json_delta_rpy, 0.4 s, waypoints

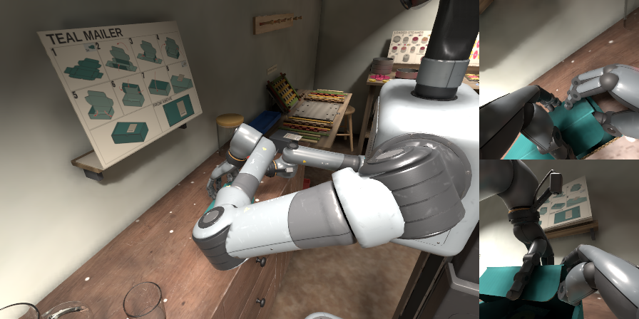R 518 -119 101, 39 82 -42, 74 -1 67, 2, tips 19 41 121, 24 58 124, 6 60 124, -14 62 121. L 511 -72 93, -19 -2 -98, -97 -13 19, 91, tips 15 10 122, 28 -97 126, 6 -97 124, -17 -94 121. Base. Camera 155 559 626, 39 -78 -49, -90 -43 -4

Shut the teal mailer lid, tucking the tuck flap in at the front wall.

{"right": {"position": {"x": 0.8, "y": -0.8, "z": 0.9}, "rotation": {"roll": 0.3, "pitch": 0.5, "yaw": -0.2}, "grip": 0.00, "thumb": {"thumb_x": 7.6, "thumb_y": 28.9, "thumb_z": -16.4}, "index": {"index_x": -0.1, "index_y": -6.7, "index_z": -2.6}, "middle": {"middle_x": 0.0, "middle_y": -8.1, "middle_z": -3.0}, "ring": {"ring_x": 0.0, "ring_y": -7.1, "ring_z": -2.6}}, "left": {"position": {"x": 4.3, "y": 1.2, "z": -7.2}, "rotation": {"roll": 0.3, "pitch": -0.4, "yaw": 0.1}, "grip": 0.74, "thumb": {"thumb_x": 2.7, "thumb_y": -10.4, "thumb_z": 2.5}, "index": {"index_x": 0.0, "index_y": 1.0, "index_z": 0.0}, "middle": {"middle_x": 0.0, "middle_y": 3.0, "middle_z": 0.0}, "ring": {"ring_x": -0.4, "ring_y": 0.3, "ring_z": 0.0}}, "base": {"forward": 0.1, "left": 0.0, "turn_left": 0.0}}
